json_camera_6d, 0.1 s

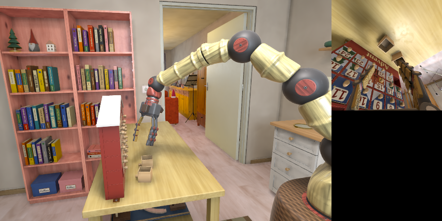R -109 138 835, -23 97 -12, 82 12 -55, 78. Base. Camera 448, -2 -98 -19
{"arm": {"position": [-0.109, 0.138, 0.835], "rotation": [0.518, 0.227, 0.825, 0.825, 0.123, -0.552], "gripper": 0.078}, "base": [0.000, 0.000, 0.000]}

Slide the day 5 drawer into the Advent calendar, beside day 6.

{"arm": {"position": [-0.102, 0.148, 0.820], "rotation": [0.291, 0.220, 0.931, 0.951, 0.039, -0.306], "gripper": 0.078}, "base": [0.000, 0.000, 0.000]}
